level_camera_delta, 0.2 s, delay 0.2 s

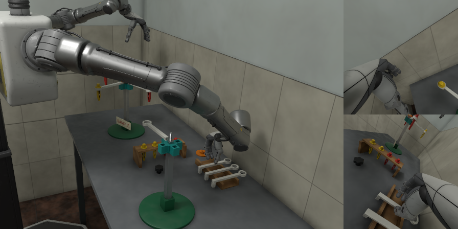R 200 643 1092, 0 100 0, -44 0 90, 22, tips 15 31 134, 26 70 135, 7 70 135, -11 43 71. L -163 274 1639, 0 100 0, -80 0 -60, 104, tips 9 10 133, 25 -112 135, 7 -113 135, -11 -113 131. Base. Camera 705, 2 39 92, 100 -5 0

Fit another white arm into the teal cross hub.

R500515500500500500501t500500500i500499500r499500499 L500500500 B500500500
